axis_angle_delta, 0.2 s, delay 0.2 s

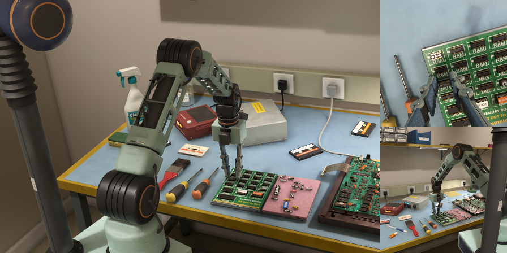R 581 133 866, 0 -1 -100, 26 -96 1, 25. Base. Camera -585 -769 1815, 65 60 -46, 63 -77 -10

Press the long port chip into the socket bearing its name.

position: 0.1 -1.6 1.9; rotation: 0.00 0.27 0.96 1.5
base: 0.0 0.0 0.0
